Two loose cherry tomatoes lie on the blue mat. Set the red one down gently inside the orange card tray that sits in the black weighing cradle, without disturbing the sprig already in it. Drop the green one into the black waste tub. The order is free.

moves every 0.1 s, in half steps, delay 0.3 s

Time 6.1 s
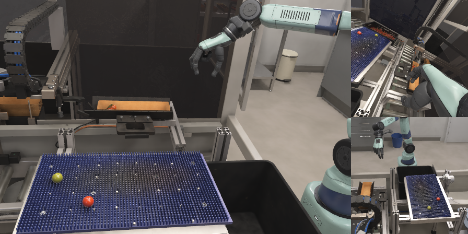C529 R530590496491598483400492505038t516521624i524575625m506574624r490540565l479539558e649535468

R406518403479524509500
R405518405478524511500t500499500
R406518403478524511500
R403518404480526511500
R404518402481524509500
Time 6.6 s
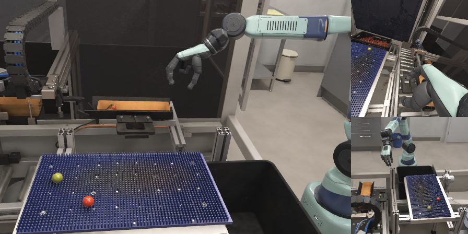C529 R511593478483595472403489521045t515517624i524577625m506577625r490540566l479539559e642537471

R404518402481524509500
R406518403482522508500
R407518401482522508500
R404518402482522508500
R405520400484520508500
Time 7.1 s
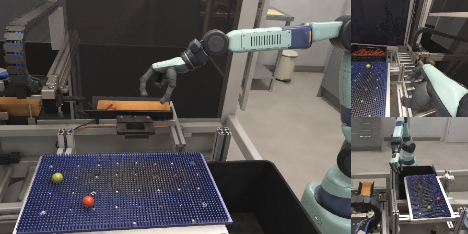C529 R491597458472588462409487539046t515516624i524577625m506577625r490540566l479539559e628540468

R404522402484518507500
R404524402486516507500
R406528403489514506500
R406534403491512505500
R409538406e414570436
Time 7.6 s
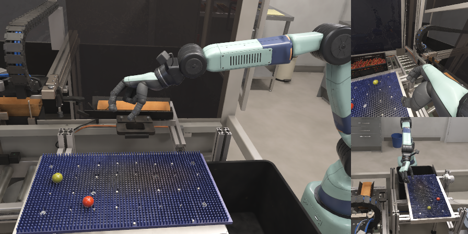C529 R468601435461581456416489554046t515516624i524577625m506577625r490540566l479539559e607547454

R413544412
R424546421
R435546432
R448542448
R458536459
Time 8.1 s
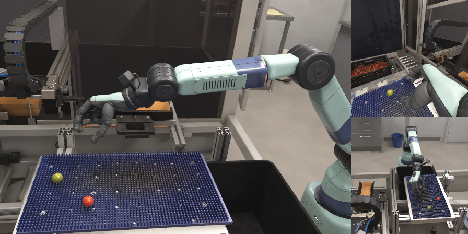C529 R451608418458579455420490558046t515516624i524577625m506577625r490540566l479539559e592558443

R474526474
R486514486
hold
hold
R500500500
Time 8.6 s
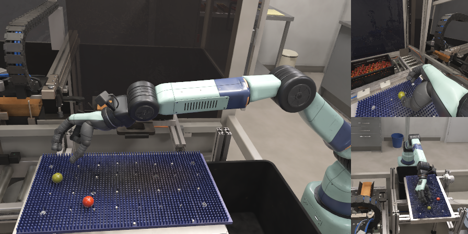C529 R441616408457579455420490559046t515516624i524577625m506577625r490540566l479539559e581572435

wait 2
R496516494
R491532490
R487548484
R488554482t500504500i500496500m500496500
R488550482i500498500m500498500r500500499
R491544485t500504500i500496500m500496500r499500500
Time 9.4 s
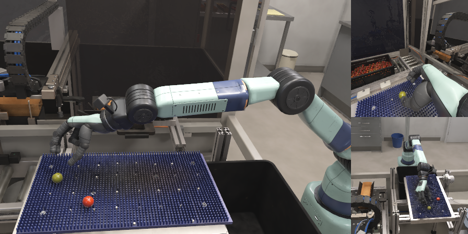C529 R440619407457579455420489559046t515516624i524577625m506577625r490540566l479539559e579574434

R491534490t500504500i500495500m500496500r500500501
R495526491t500509500i500490500m500490500
R496518494t500502500i500499500m500499500r500501500
R498510495t500506499i500498499m500497499r500500497l500500498
Rt500503500i500495500m500496500r500500499l500500501
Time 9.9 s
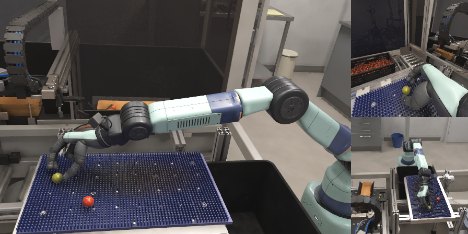C529 R438628404457579455420489559034t515522624i524571625m506572625r490540566l479539559e577579431

Ri500496500m500496500r500500501l500500501
Rt500502501i500496501m500496501
Rt500501500i499500500m501500500
Rt500505499i500498499m500498499r500500498l501500498
Rt500503499i500499499m500499499r500500497
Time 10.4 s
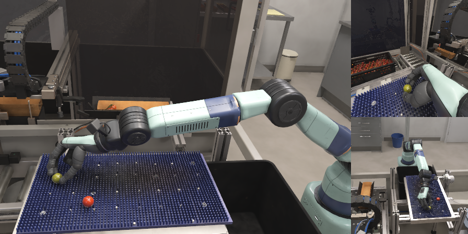C529 R438630403457579455420489559022t515528624i524565625m506565625r490540566l478539560e576580431

R503490503t500503499i500498500m500497499r500500497l501500497
R507472509r500500497
R519446517t500504499l500500498
R533424524m500497499r500501498l500501498
R558416528r500501498
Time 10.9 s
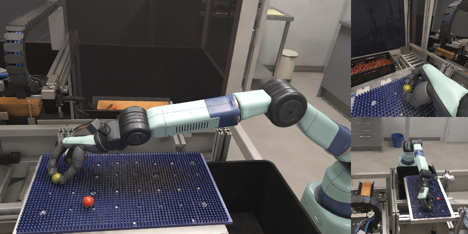C529 R438630403457579455420489559020t516529624i523563625m506565625r490540564l479539558e576580431

R587418529501498498500l500501499
R616436524506496496500t500505499i500498499l500500499
R633454518509494493500m499496499r500501499l500500499e613390520
R641474510513492490500t500506499r500501498l500500499e614402517
R643486509515492489500l500501498e614416517
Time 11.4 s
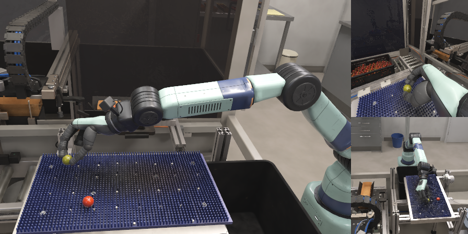C529 R449615408457579455419489558019t516529624i523563625m507565625r490541560l479540555e590562435

R645494505518490488500m500496499r499501498
R646498503519488486500i500498500
R646500502519488486500
R646500503521486485500
R644500503521486485500
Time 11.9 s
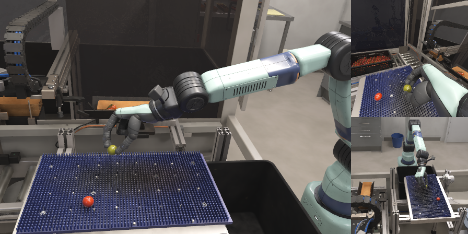C529 R478610411464585461416489553018t516530624i524562625m506564625r490542558l478541552e614544438

R644500503524486484500t500507498i499498499m500495498
R644500503522486483500
R644500503522486483500
R644498503522486483500
R644498501523486486500
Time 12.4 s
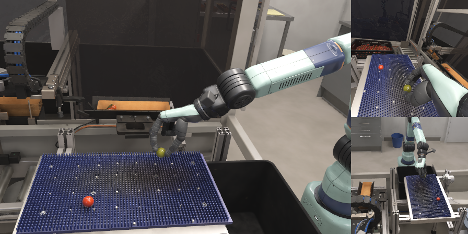C529 R508610412476593471410490543018t516530624i523562625m506564625r490543558l478541552e637535442

R644502501523486486500
R644508501521486485500
R640522501519488484500
R636540502519490486500
R622566503518490488500
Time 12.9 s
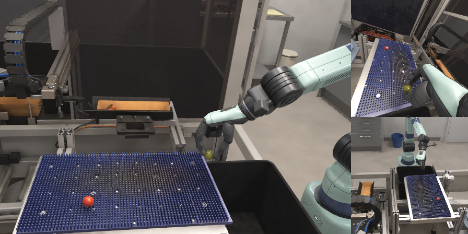C529 R539610413487598484406493533018t516530624i523562625m506564625r490543558l478541552e660533448

R605592502518490488500
R580612500513490490500
R556624499510494491500
R537624500507496494500
R523616501
